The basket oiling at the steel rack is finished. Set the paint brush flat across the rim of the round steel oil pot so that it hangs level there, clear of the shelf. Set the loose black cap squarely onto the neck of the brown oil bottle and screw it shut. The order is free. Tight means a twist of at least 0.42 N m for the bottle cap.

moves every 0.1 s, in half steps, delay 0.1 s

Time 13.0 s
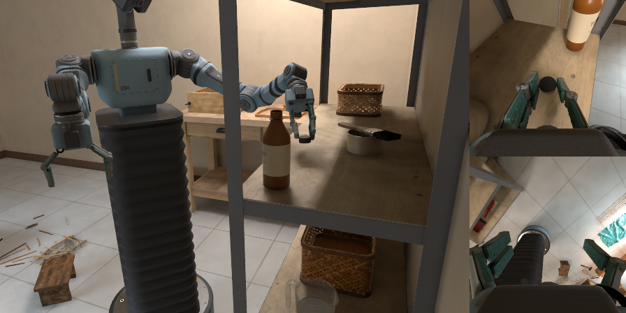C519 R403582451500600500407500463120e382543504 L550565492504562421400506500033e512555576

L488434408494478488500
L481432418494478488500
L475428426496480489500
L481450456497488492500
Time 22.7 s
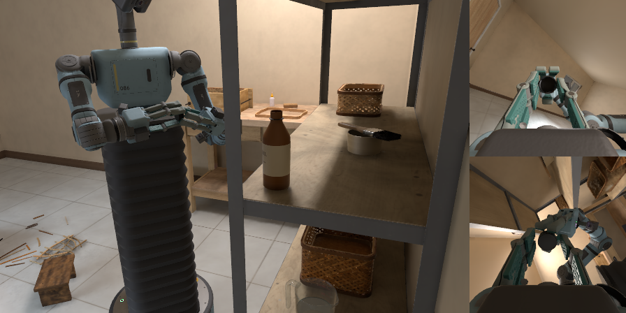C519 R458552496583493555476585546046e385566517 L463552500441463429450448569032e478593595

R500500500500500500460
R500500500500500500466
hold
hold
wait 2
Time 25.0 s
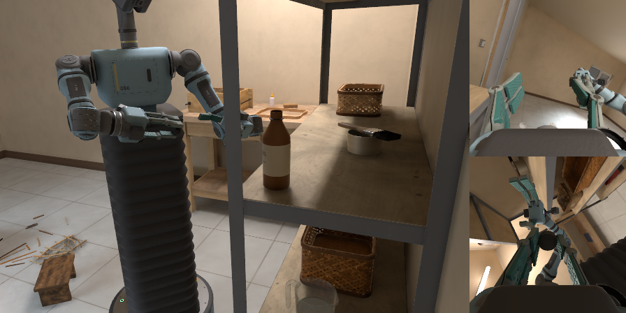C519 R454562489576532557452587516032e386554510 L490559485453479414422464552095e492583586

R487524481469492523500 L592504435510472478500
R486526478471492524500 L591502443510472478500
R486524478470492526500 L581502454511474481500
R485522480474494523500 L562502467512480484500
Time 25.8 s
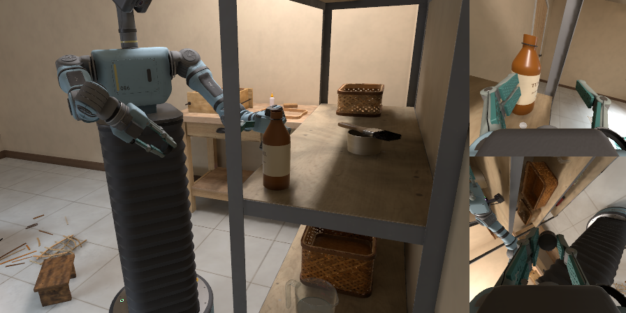C519 R449570482556569545430569482032e390543508 L516560468473497404406479527100e498571573

hold
hold
hold
R495506496493498506500 L509506486505496494500
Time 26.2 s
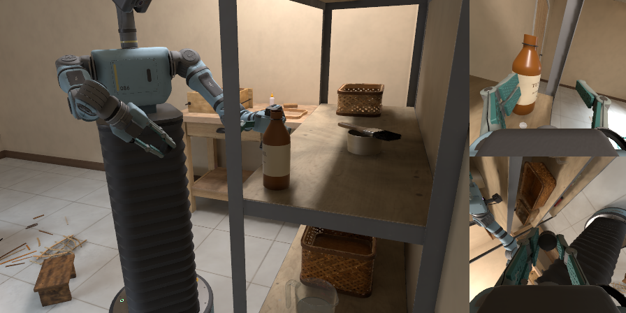C519 R449570482556569545430569482032e390543508 L516560468474498403406479526100e498571573

R490512489485496513500 L518512471510490487500
R487516481480494519500 L524518458517486484500
R484518477476492522500 L527522451520484481500
R482516476474490523500 L524522449523484480500
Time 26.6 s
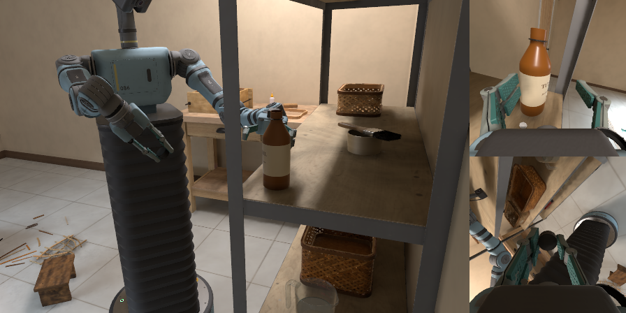C519 R447574478545581537423556470032e392539508 L521564460482510402402487516100e497565566

R480516477473490525500 L519518451524484478500
R477514478473490525500 L511512454517486482500
R477512478473490525500 L506506459513490486500
R477510478475490526500 L500502471
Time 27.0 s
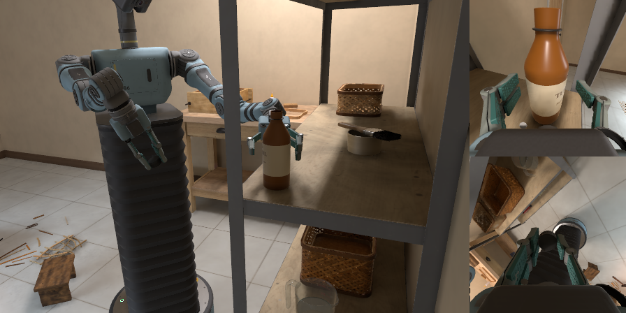C519 R443577474529592525418537456032e395537509 L524567451492523403400498507100e495558558

R478510476475490526500 L500500482504498497460
R479510475475490526500 L502500492503498499460
R480510477477490525500 L501500498502498501460
R483508481480492519500 L500500500500500500460
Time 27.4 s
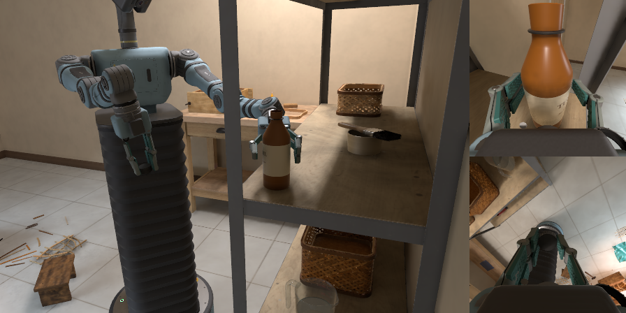C519 R438579468510599509417513445032e398535511 L524567448494526404400500506080e494551554

R489504486484494515500 L500500500500500500460
R494502493 L500500500500500500490
L498500499500500500490
L498500499500500500490
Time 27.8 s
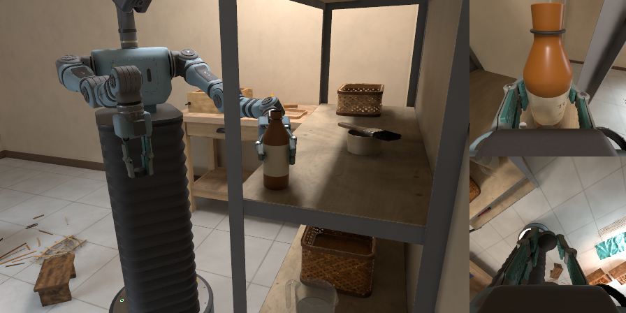C519 R436580466501600500419501442032e400536513 L524567448494525403400500506060e494551553

L500500500500500500490
hold
hold
hold
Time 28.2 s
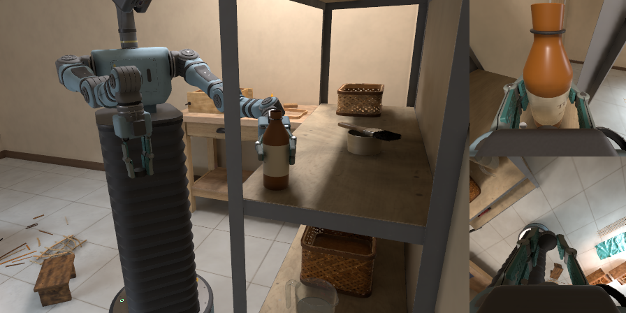C519 R436580466501600500419501442032e400536513 L524567448494525403400500506060e494551553

hold
hold
hold
R500500500499454502500 L502492501
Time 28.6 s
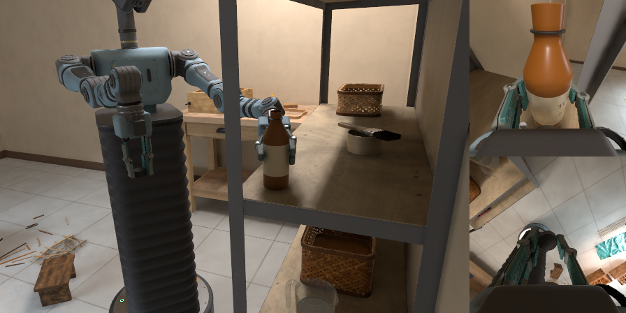C519 R436580466501600500419501442032e400536513 L524567448494525403400500506060e494551553

R500500500497408501500 L499480502500502500500
R500498500498392499500 L490458517500512500500
R497498501500390500500 L475442535500524500500
R496498503500392500500 L447444541498530499500
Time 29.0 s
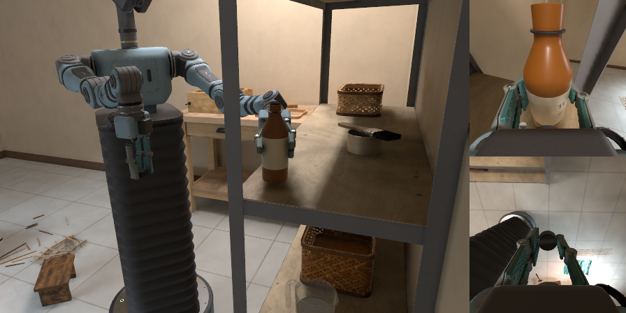C519 R436580465501600501481501402032e400535513 L522560451486527405401499514060e496552556

R498498504498390499500 L421456540498534499500
R499498502498390499500 L409474534497534501500
R497500501498392499500 L406492531497532501500
R498500499498392499500 L407508529497530501500
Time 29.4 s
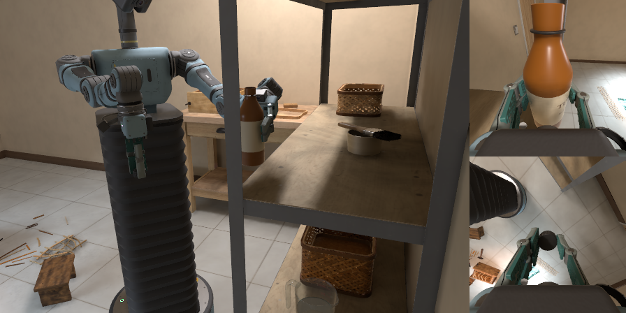C519 R436580466501600500551500414032e400535513 L507554458468526409406500533060e496558558

R500500500500390500500 L408522525499530502500
R500498500500390500500 L415542520500526500500
R499498502498392499500 L428558512500520500500
R499500502498390499500 L437570508500516500500
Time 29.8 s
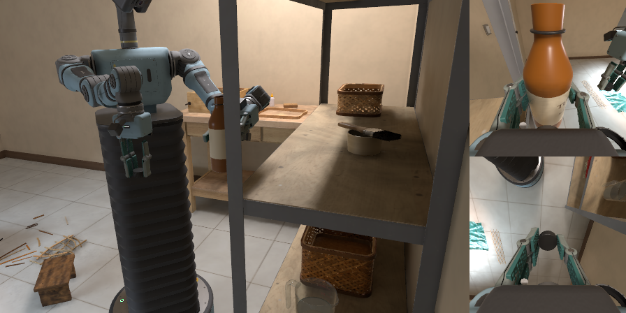C519 R436580466501600501598500478032e400535513 L488561462452526416413500550060e491566560

R499500502498396499500 L443576504500512500500
R500498500500436500500 L447578504500510500500
L449578505500510500500
L451580506500508500500
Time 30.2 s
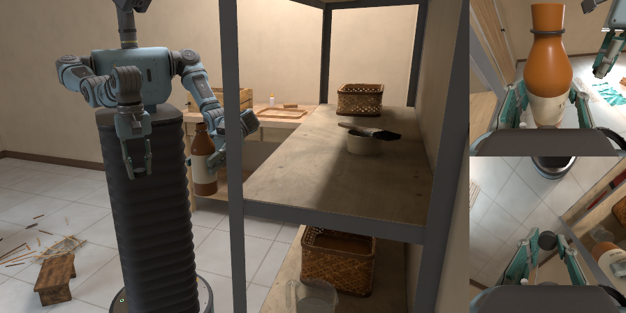C519 R436580466500600501593499537032e401535513 L476578463444525421418500557060e483573562

R499500502 L451580506503506499500
L450576507503506499500
L447576510501506498500
L446574512501504498500
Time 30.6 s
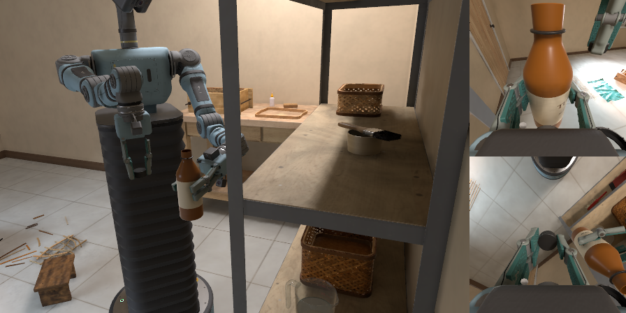C519 R436580466500600500593499537032e400535513 L464598464440525424421500562060e475578563

L443574513502504501500
L439570511502504501500
L435564511501504498500
L428554508502506496500
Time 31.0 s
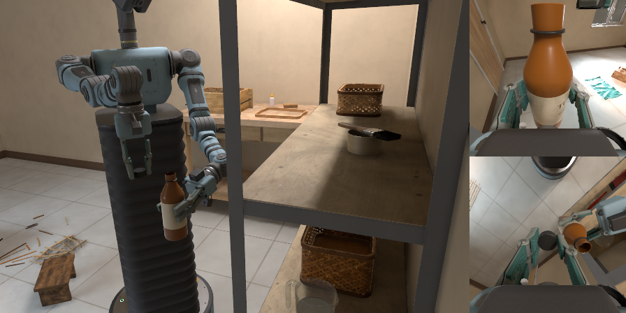C519 R436580466500600500593499537032e400535513 L452612466438525426423500564060e470579563

L426538503503508499500
L436512494503508499500
L452492489501508498500
L472486489500506500500
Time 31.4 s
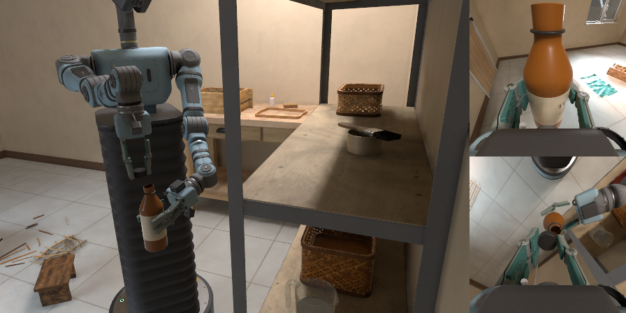C519 R436580466501600500593499537032e401535513 L437618465435526429426500568060e463578560

L486488493
L495492497500502500500
hold
hold
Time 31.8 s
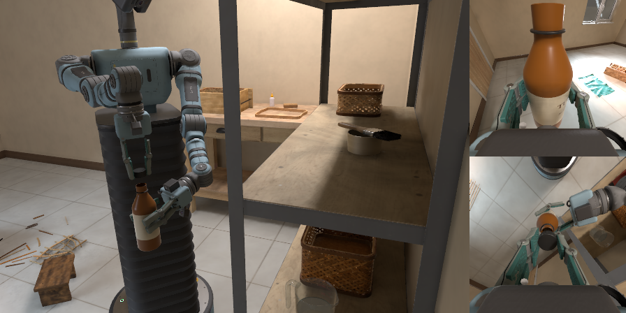C519 R436580466501600501593499537032e400535513 L434617464433526431428500570060e462576557

hold
R499514502
R498528504
R499526502
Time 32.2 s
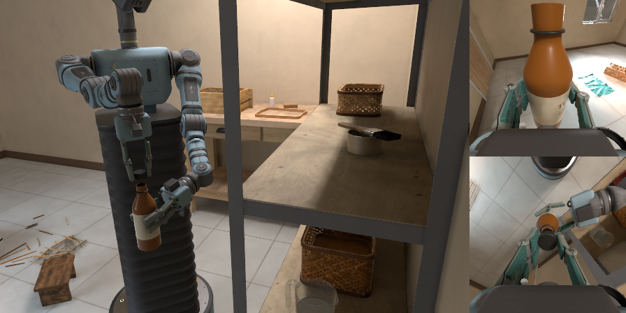C519 R436583466501600501593499537032e400537513 L434617464433526431428500570060e462576557

R499522502
R497516501
R499512502
R499510502
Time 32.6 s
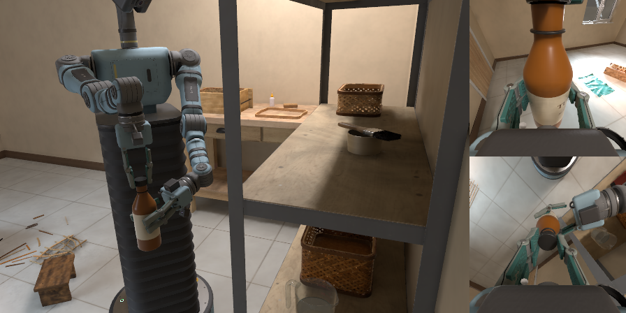C519 R435587466501600501593499537032e400539514 L434617464433526431428500570060e462576557

R500510500
R500510500
R499506502
R499502502
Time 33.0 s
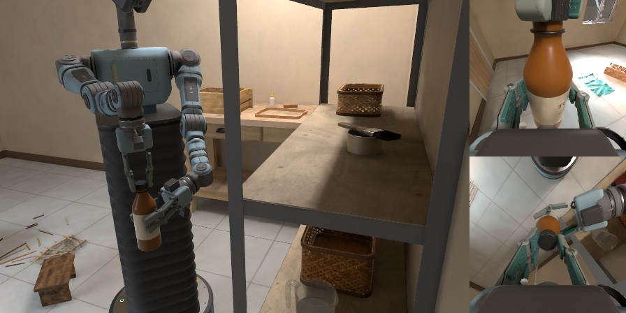C519 R435589466501600500593499537032e400541514 L434617464433526431428500570060e462576557

hold
hold
R499502502
R499504502500506500500
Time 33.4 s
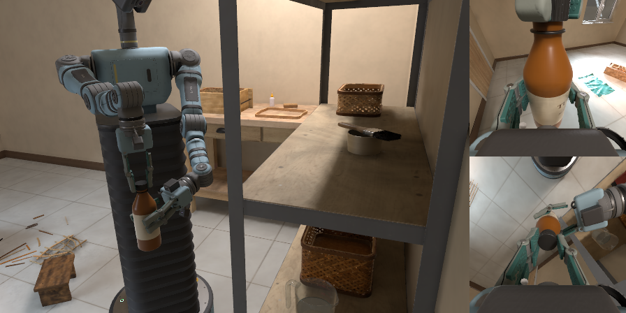C519 R435589466501600500593499537032e400541514 L434617464433526431428500570060e462576557

R499504502500542500500
R499504502500580500500
R499504502500598500500
R499502502500600500500
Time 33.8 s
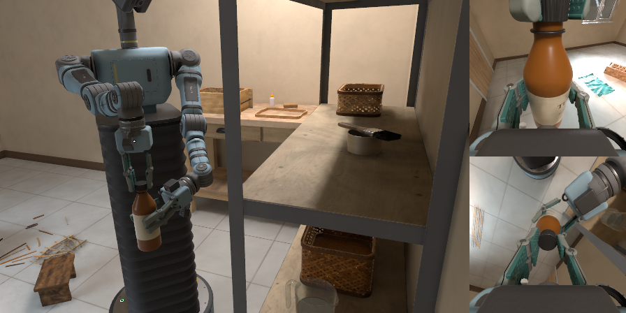C519 R435590466501600500600499498032e400541514 L434617464433526431428501570060e462576557

R499502502500602500500
R499504502500602500500
R500504500500604500500
R500502500502600501500
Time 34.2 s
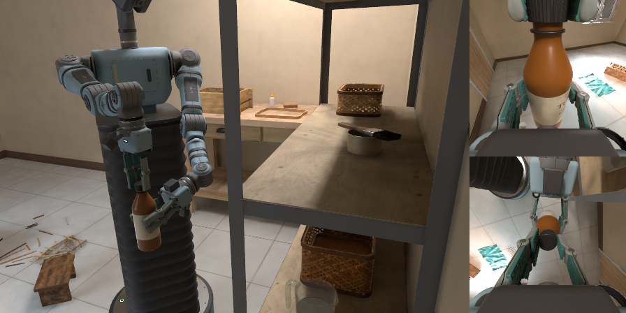C519 R435590466501600500571499430032e400541514 L434617464433526431428501570060e462576557

R499502502500602500500
R499502502500602500500
R499502502500602500500
R499502502502602501500
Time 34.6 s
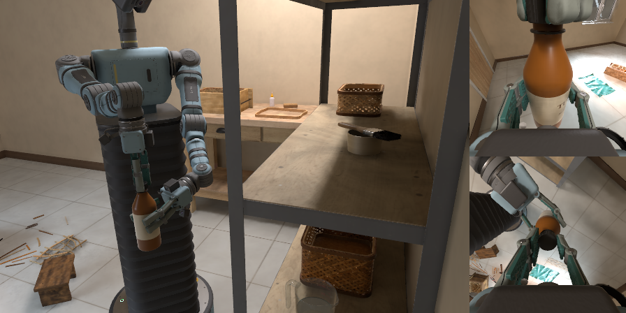C519 R436590466501600500503500400032e400541514 L434617464433526430428501570060e462576557

R499502502501602503500
R499502502499600502500
R497502501500602500500
R497502501502600501500
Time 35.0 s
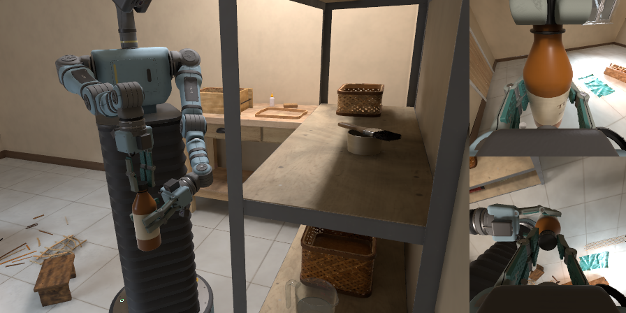C519 R436590466501600500433501426032e400541514 L434617464433525430428501570060e462576557

R499502502501600503500
R498502504501602503500
R498500504502600501500
R498500504502602501500
